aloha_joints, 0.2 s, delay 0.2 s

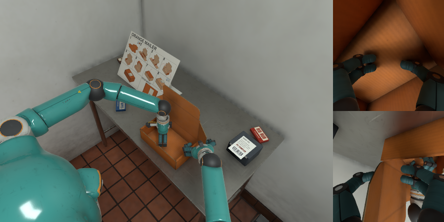R joints 72 62 -57 95 87 -39 -113, 610 -117 118, 47 61 -64, -86 47 -19, 50, tips 0 -35 130, 12 32 131, -12 32 130. L joints 99 32 -92 64 99 -72 -82, 568 67 3, 0 -1 -100, 68 73 0, 48, tips 0 32 130, 12 -32 130, -12 -32 131. Torso joints 464. Base. Camera 115 -438 972, 46 49 -74, 74 -67 2
[1.720, 0.551, -1.612, 1.111, 1.723, -1.252, -1.430, 0.38, 0.000, 0.032, 0.130, 0.012, -0.032, 0.130, -0.012, -0.032, 0.131, 1.253, 1.078, -0.999, 1.657, 1.524, -0.686, -1.964, 0.40, 0.000, -0.035, 0.130, 0.012, 0.032, 0.131, -0.012, 0.032, 0.130, 0.464, 0.000, 0.000, 0.000]

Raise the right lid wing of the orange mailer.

[1.713, 0.541, -1.621, 1.098, 1.713, -1.244, -1.430, 0.39, 0.000, 0.034, 0.132, 0.012, -0.036, 0.133, -0.012, -0.031, 0.132, 1.271, 1.054, -1.034, 1.795, 1.318, -0.685, -1.706, 0.37, 0.000, -0.032, 0.129, 0.012, 0.032, 0.131, -0.012, 0.032, 0.130, 0.462, 0.000, 0.000, 0.000]
